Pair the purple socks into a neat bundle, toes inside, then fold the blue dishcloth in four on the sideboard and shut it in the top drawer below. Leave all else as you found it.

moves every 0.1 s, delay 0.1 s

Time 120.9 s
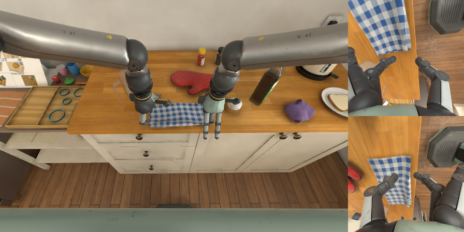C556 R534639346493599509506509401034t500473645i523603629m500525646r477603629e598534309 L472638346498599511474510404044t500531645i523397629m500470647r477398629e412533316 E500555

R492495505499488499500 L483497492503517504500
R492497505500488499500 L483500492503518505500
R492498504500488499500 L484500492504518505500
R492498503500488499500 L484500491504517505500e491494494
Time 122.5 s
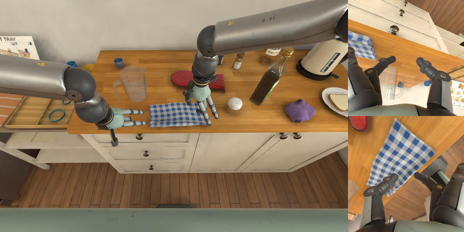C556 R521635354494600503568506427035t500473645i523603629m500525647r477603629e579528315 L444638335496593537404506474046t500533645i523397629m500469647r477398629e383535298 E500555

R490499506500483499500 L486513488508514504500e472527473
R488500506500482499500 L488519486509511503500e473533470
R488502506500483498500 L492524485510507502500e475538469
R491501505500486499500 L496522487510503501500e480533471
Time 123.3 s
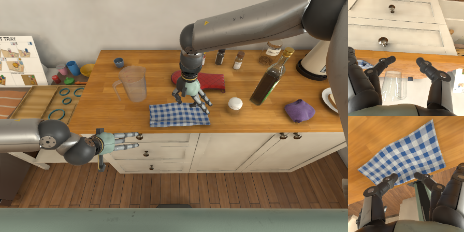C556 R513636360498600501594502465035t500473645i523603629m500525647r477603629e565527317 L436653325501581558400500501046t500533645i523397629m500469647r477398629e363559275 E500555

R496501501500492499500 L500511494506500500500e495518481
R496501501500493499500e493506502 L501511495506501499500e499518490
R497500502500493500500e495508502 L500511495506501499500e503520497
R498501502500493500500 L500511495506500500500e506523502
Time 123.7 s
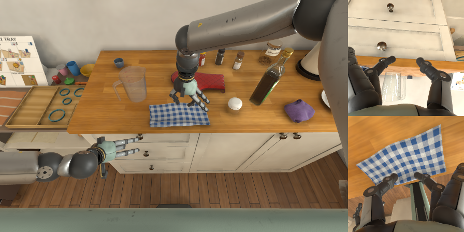C556 R510637361498600501597502476035t500473645i523603629m500525647r477603629e562528318 L435659323500577564400500500046t500533645i523397629m500469647r477398629e361567267 E500555

R496501502500493500500 L502512495507500500500e511529507
R495502501500492499500 L504515495509501500500e517538508
R494503501500491499500 L505518494511500500500e520544506
R495502502500491499500 L508517494512500500500e522545502
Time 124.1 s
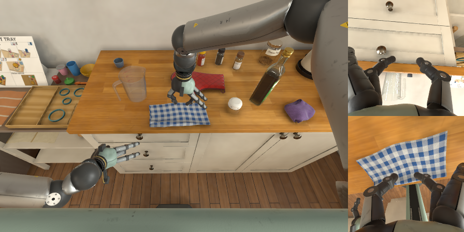C556 R508638362499600500599501488035t500473645i523603629m500525647r477603629e559529318 L435665321500571571400500501046t500533645i523397629m500469647r477398629e365579268 E500555

R497503501500493500500e493508502 L516513498513500500500e525547499
R498503500500496500500 L524510502513500500500e528549494
R500504500500497500500 L530508504514500500500e528550479
R500504500e498510502 L536507506516500500500e532553464
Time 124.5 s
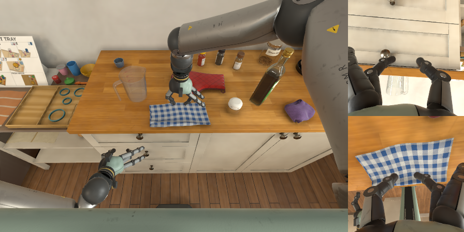C556 R507639363500600500600500498035t500473645i523603629m500525647r477603629e556531318 L441671320501558582400500501046t500533645i523397629m500469647r477398629e375599267 E500555

R500505498e501512503 L537505507516499500500e536549464
R501504498 L533503507514499500500e534538474
R501503499 L526502506511500500500e526524484
L514501503e514512493
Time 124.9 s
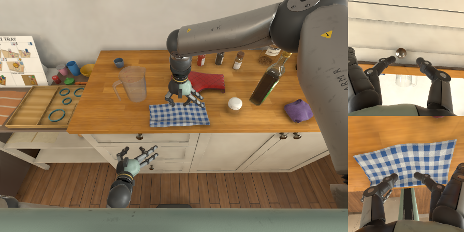C556 R506642364500600500600500500035t500473645i523603629m500525647r477603629e556534319 L454674323500539592400500500046t500533645i523397629m500469647r477398629e389619253 E500555

hold
L501499499
hold
hold
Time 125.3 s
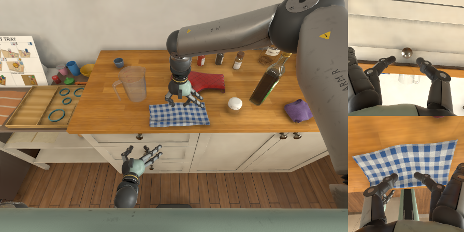C556 R506642364500600500600500500035t500473645i523603629m500525647r477603629e556534319 L458674324500535594400500500046t500533645i523397629m500469647r477398629e392622251 E500555

hold
R502499499 L502499500
R502499499 L502499500
R502499499 L502499499
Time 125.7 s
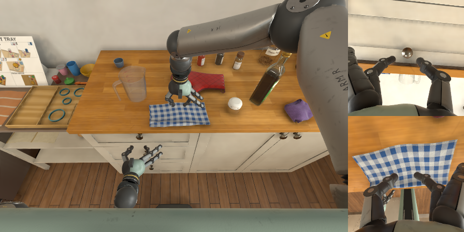C556 R506642364500600500600500499035t500473645i523603629m500525647r477603629e556534319 L458674324500535594400500500046t500533645i523397629m500469647r477398629e392622251 E500555

hold
hold
R501501498
R501508495500498500500
R501516492500497500500
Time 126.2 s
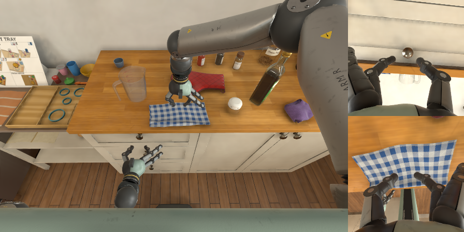C556 R506642364500600500600500499035t500473645i523603629m500525647r477603629e556534319 L458674324500535594400500500046t500533645i523397629m500469647r477398629e393622251 E500555

R502520491500497500500
R502520491500497500500
R502518494
R501514497501499500500
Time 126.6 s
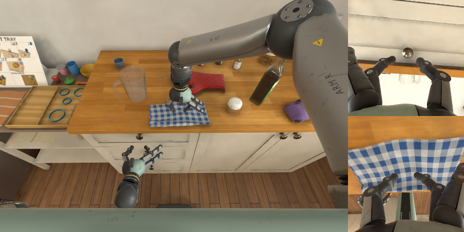C556 R507650360500600499600500504035t500473645i523603629m500525647r477603629e556538320 L458674324500535594400500500046t500533645i523397629m500469647r477398629e393622251 E500555

R501508498
hold
R501502499t500503500m500497500
Rt500505500m500496500
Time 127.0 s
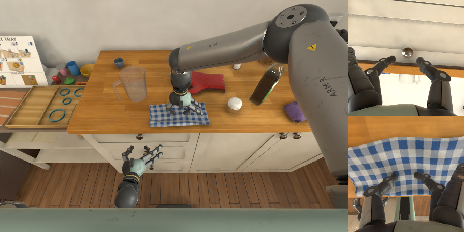C555 R507654360500600500600500505035t500473645i523603629m500526646r477603629e556541321 L458674324500535594400500500046t500533645i523397629m500469647r477398629e393622252 E500555

hold
Rt500505500m500496500
Rt500505500m500496500
Rm500496500
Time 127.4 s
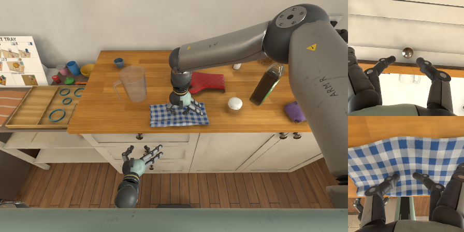C555 R506654360500600500600500505028t500477645i523603629m500523646r477603629e556541321 L458674324500535594400500500046t500533645i523397629m500469647r477398629e393622252 E500555

Rt500504500m500496500
Rt500504500m500496500
Rt500504500m500496500
Rt500504500m500496500
Rt500504500m500496500
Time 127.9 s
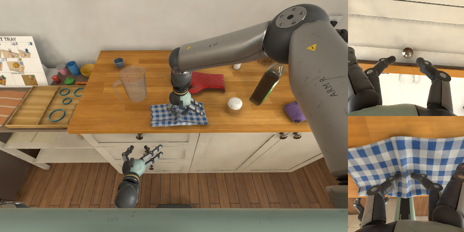C555 R506654360500600500600500505020t500481645i523603629m500518646r477603629e556541321 L458674324500535594400500500046t500533645i523397629m500469647r477398629e393622252 E500555

Rt500504500m500496500
Rt500504500m500496500
Rt500504501m500496501
Rm500496501
